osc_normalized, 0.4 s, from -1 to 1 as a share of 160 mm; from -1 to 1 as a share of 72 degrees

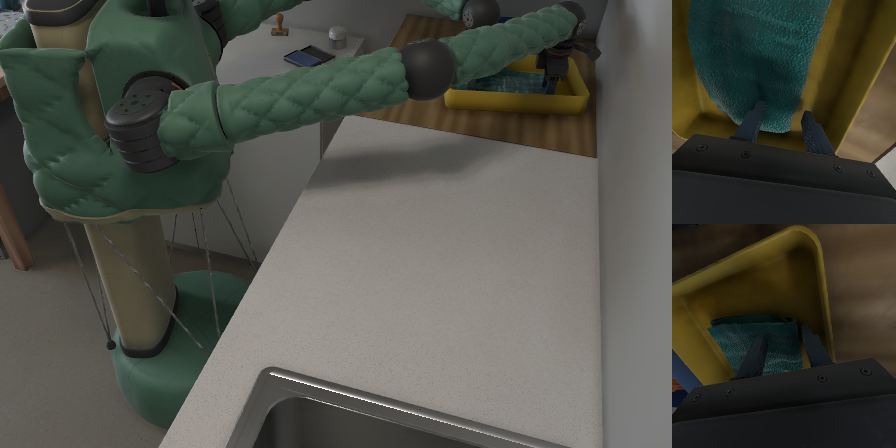R 986 219 42, 6 18 -98, -11 -98 -19, 48. L 787 243 40, 4 16 -99, -11 -98 -17, 51. Base. Camera 464 -1231 840, -1 75 -66, 100 3 2

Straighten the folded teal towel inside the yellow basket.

[0.002, 0.002, -0.108, -0.029, 0.014, -0.001, 0.13, -0.001, -0.001, -0.093, -0.021, 0.004, 0.001, 0.07, 0.000, 0.000, 0.000]
